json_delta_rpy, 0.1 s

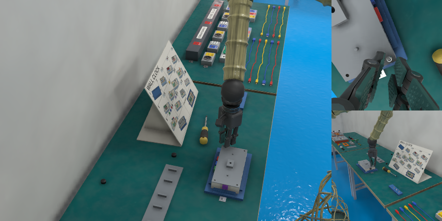R 548 -106 75, -1 -1 -100, 73 -69 0, 18. Base. Camera 480 1161 1105, 20 -79 -58, -97 -25 0

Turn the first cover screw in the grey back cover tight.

{"arm": {"position": {"x": 0.1, "y": -0.5, "z": -0.1}}}
